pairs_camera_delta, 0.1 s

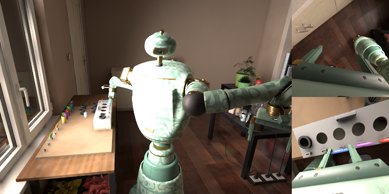R -330 60 1631, -26 94 24, -14 -28 95, 49. L 456 170 674, -1 94 34, -80 -21 56, 110. Base. Camera 772, 1 -94 -33

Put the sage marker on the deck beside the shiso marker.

R: position x=-2 y=+5 z=+4 rotation rx=-3.0 ry=+2.2 rz=-6.4 grip=-5 | L: position x=+0 y=+0 z=+0 rotation rx=+0.0 ry=+0.0 rz=+0.0 | base forward=+0 left=+0 turn_left=+0.0
